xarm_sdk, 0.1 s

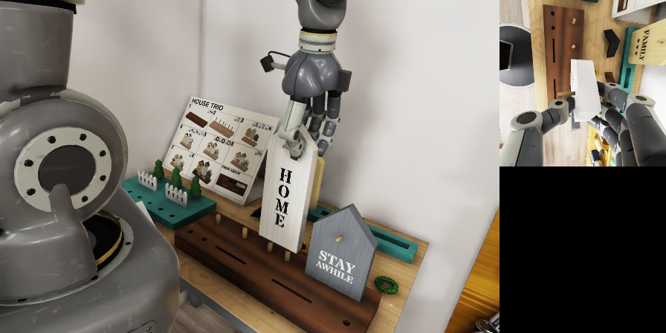R 487 64 312, 15 11 -98, 96 24 17, 18, tips 0 -22 176, 30 19 178, 0 19 178, -30 19 178. Base. Camera 41 -315 492, 60 71 -38, 78 -62 8
arm.set_servo_cartesian([487.5, 64.1, 312.4, 170.2, -4.3, 104.6])
arm.set_gripper_position(100)
arm.move_thumb(0.0, -22.4, 175.6)
arm.move_index(30.3, 19.0, 177.9)
arm.move_middle(0.0, 18.8, 178.1)
arm.move_ring(-30.3, 19.0, 177.5)
base.move(0.0, 0.0, 0.0)

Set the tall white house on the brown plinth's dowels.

arm.set_servo_cartesian([487.3, 63.6, 313.5, 170.4, -4.4, 104.6])
arm.set_gripper_position(17)
arm.move_thumb(0.0, 3.2, 164.0)
arm.move_index(30.3, 5.3, 173.0)
arm.move_middle(0.0, 3.1, 172.3)
arm.move_ring(-30.3, 6.3, 172.8)
base.move(-0.1, 0.0, 0.0)
